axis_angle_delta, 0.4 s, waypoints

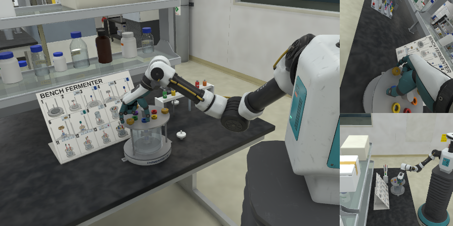R 541 -358 191, 0 0 -100, 97 26 0, 54, tips 15 0 124, 15 94 125, 6 44 74, -10 40 66, -22 40 59. Base. Camera 216 544 710, 18 -87 -46, -98 -19 -4

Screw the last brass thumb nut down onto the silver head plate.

position: -0.7 -0.1 0.1; rotation: 0.74 0.47 0.49 0.1; gripper: 5.4; thumb: 0.0 0.0 0.0; index: 0.0 0.1 0.0; middle: 0.0 0.0 0.0; little: 0.0 0.0 0.0
base: 0.0 0.0 0.0
